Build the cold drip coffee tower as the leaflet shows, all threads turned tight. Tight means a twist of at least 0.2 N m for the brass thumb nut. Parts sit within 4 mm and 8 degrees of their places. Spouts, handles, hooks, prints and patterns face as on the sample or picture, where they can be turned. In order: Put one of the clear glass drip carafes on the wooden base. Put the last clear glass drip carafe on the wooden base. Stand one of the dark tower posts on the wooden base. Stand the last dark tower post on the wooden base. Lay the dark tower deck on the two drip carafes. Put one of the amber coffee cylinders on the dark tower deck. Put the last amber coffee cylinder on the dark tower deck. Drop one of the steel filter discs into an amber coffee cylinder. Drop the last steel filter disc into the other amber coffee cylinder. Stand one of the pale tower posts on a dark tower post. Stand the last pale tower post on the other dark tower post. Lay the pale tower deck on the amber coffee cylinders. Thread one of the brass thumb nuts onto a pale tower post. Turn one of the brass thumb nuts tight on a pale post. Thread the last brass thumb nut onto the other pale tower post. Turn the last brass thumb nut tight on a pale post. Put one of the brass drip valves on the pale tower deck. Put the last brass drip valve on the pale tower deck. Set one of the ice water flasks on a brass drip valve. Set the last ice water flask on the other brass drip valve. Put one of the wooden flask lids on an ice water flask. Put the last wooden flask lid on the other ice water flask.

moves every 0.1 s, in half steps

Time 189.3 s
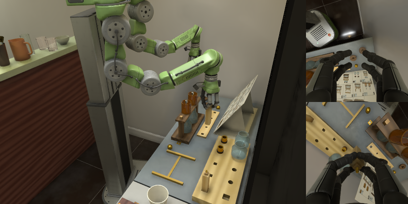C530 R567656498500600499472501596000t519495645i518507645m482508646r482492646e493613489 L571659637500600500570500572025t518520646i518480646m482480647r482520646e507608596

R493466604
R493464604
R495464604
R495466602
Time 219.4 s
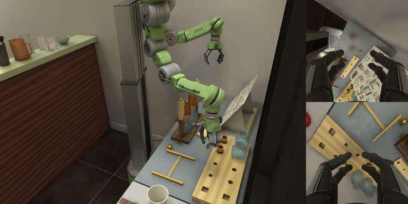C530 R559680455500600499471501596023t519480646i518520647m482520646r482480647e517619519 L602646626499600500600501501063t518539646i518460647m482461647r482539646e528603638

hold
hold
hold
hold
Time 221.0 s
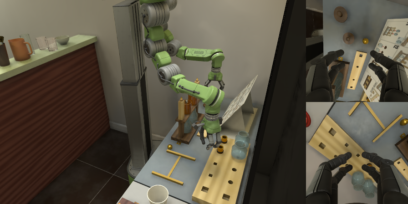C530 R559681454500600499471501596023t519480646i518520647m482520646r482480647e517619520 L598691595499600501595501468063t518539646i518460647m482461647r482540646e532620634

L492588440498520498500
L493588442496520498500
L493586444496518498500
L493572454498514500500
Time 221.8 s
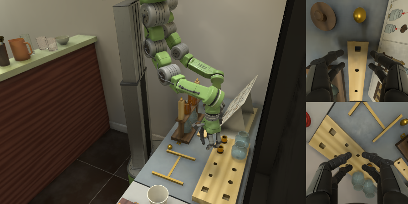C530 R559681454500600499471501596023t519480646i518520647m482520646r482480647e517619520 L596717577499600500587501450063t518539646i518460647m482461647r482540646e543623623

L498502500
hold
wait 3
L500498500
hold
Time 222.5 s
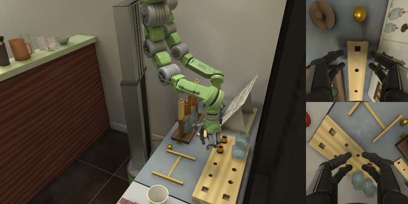C530 R559681454500600499471501596023t519480646i518520647m482520646r482480647e517619520 L597717577500600500587500450063t518539646i518460647m482461647r482540646e543624623

hold
hold
L496512498
L494524496
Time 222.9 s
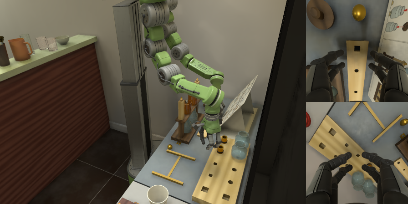C530 R559681454500600499471501596023t519480646i518520647m482520646r482480647e517619520 L596719576500600500587500450063t518539646i518460647m482461647r482540646e543624622

L494526498
L498522500
L498512502
hold
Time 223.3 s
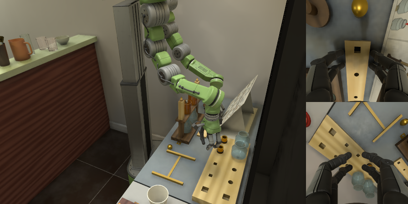C530 R559681454500600499471501596023t519480646i518520647m482520646r482480647e517619520 L596723576500600500587500450063t518539646i518460647m482461647r482540646e545624620

hold
hold
L500502502
L500506502
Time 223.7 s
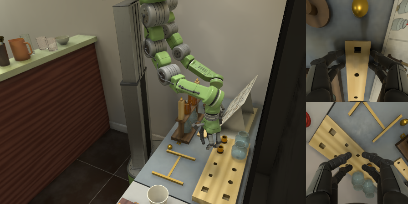C530 R559681454500600499471501596023t519480646i518520647m482520646r482480647e517619520 L596723576500600500587500450063t518539646i518460646m482460647r482539646e545624620

hold
hold
L498498502500502500500t500497500i500503500m500503500r500497500
L498494502t500495500i500505500m500505500r500495500
L500494502t500495500i500505500m500505500
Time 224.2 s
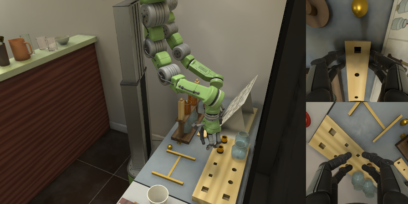C530 R559681454500600499471500596023t519480646i518520647m482520646r482480647e517619520 L596723576499600500586500449059t518537646i518462646m482462647r482537646e545624620

Lt500495500i500505500m500505500r500495500
Lt500499500i500502500m500502500r500499500
Lt500491499i500514498m500514498r500486498
L498494502t500482495i500527493m500527493r500473493
L498474502t500475493i500535489m500535489r500465489
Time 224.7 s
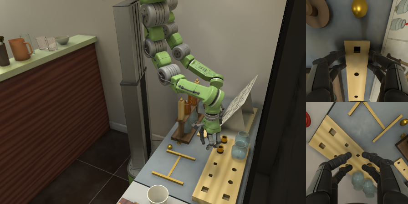C530 R559681454500600499471501596023t519480646i518520647m482520646r482480647e517619520 L596722576500600500586500450053t518534647i518465647m482465647r482534646e545624621

L498450502t500476493
L494422500t500477493r500467489
L486402498
L482394498
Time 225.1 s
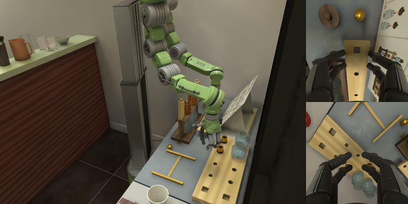C530 R559681454500600500471500596023t519480646i518520647m482520646r482480647e517619520 L595707576500600500586500450052t518533646i518465646m482465647r482534646e539623625

L480392497
L482392498
Re500502500 L482394498e490472508
L480394497
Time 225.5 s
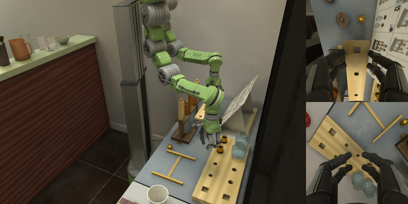C530 R559681454500600500471500596023t519480646i518520647m482520646r482480647e517619520 L591687575501600500586499450052t518533646i518465646m482465647r482534646e535619628

L480392495500498502500
L476394495
L470396495
L460400495
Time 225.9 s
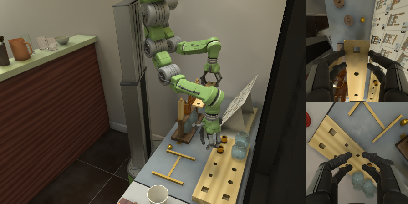C530 R559681454500600500471500596023t519480646i518520647m482520646r482480647e517619520 L586662574501600500587499450052t518533646i518465646m482465647r482534646e533612629

L448406493
L434416488
L424428486500498502500
L424442488
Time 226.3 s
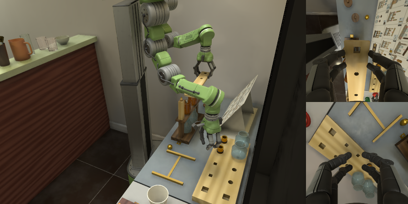C530 R559681454500600500471500596023t519480646i518520647m482520646r482480647e517619520 L573644571501600500587499451052t518533646i518465646m482465647r482534646e529604631

L430458490
L450482493
L472504495
L488518500
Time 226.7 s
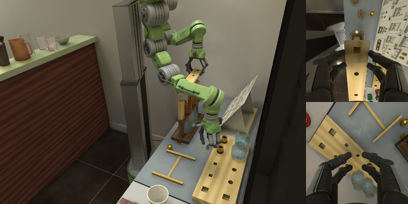C530 R559681454500600499471500596023t519480646i518520647m482520646r482480647e518619520 L562639569500600500587500451052t518533646i518465646m482465647r482534646e526602633

L496520502
L498512502498500502500
hold
hold
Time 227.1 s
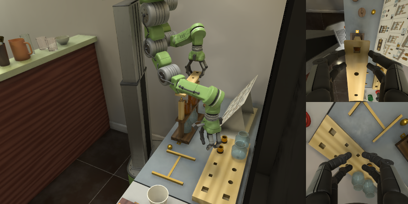C530 R559681454500600499471500596023t519480646i518520647m482520646r482480647e518619520 L562642569500600500587500451052t518533646i518465646m482465647r482534646e526604633

hold
hold
L500508502496500502500e498504506
L500518504494500502500e496508508
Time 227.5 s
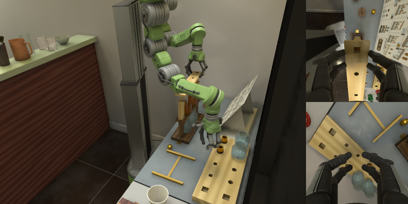C530 R559681454500600499471501596023t519480646i518520647m482520646r482480647e518619520 L562643569499600499587500451052t518533646i518465646m482465647r482534646e526604634

L500520504494500502500e496508510
L500516504496500502500e498506506
L500508504496500502500
L498502502
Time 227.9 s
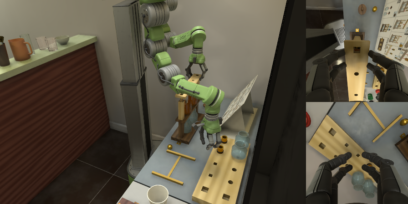C530 R559681454500600499471501596023t519480646i518520647m482520646r482480647e517619520 L562647570498600497587500451052t518533646i518465646m482465647r482534646e525606635

hold
hold
hold
L498500502
L498502502500502500500
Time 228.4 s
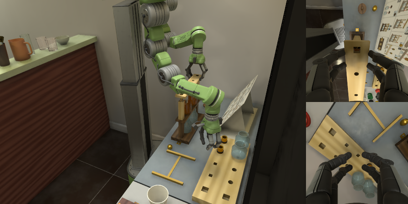C530 R559681454500600500471500596023t519480646i518520647m482520646r482480647e518619520 L562647569498600497587500451052t518533646i518465646m482465647r482534646e525606635

L498506504
L500508504
L500508502
L498508502
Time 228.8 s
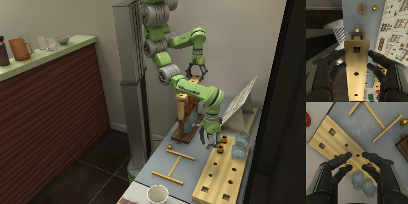C530 R559681454500600499471501596023t519480646i518520647m482520646r482480647e517619520 L562649569498600497587500451052t518533646i518465646m482465647r482534646e525607635

L498508502
L498508502
L498508502
L498508502
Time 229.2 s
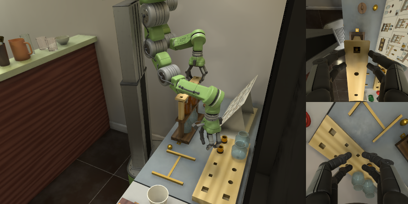C530 R559681454500600499471501596023t519480646i518520647m482520646r482480647e517619520 L562651569498600497587500451052t518533646i518465646m482465647r482534646e525608635

L498508502
L498510504
R498498502 L498510504
L498508502
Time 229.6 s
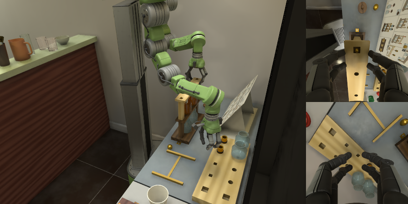C530 R559681454500600499471501596023t519480646i518520647m482520646r482480647e517619520 L562653569498600497587500451052t518533646i518465646m482465647r482534646e525610636

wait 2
Lt500483496i500526494m500526493r500474493
Lt500494499i500509499m500509499r500491499
Lt500501500i500499500m500499500r500501500
Lt500501500i500499500m500499500r500501500
Lt500502500i500499500m500499500r500501500
Lt500502500i500498500m500498500r500502500
Lt500505500i500495500m500495500r500506500
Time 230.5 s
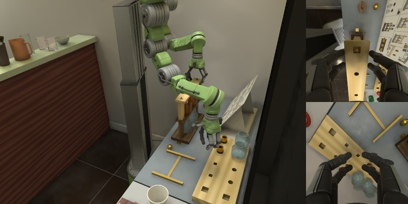C530 R559681454500600499471501596023t519480646i518520647m482520646r482480647e517619520 L562654569498600497587500451058t518536646i518462646m482463647r482536647e525610636

Lt500506500i500494500m500494500r500507500
Li500496500r500505500
Lm500498500
L500484504t500493500i500507500m500507500r500493500
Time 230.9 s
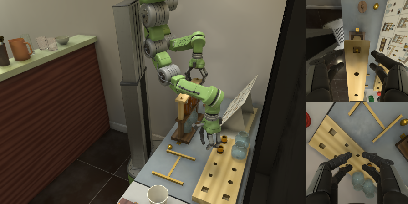C530 R559681454500600499471501596023t519480646i518520647m482520646r482480647e517619520 L562654569498600497587500451068t518542646i518458646m482458647r482542647e525610636

L498462504t500488500i500512500m500512500r500488500
L502456504500496500500i500512500m500512500r500488500
L510466508500490500500i500509499m500509499r500491499
L524480517500482500500t500499500i500501500m500502500r500498500
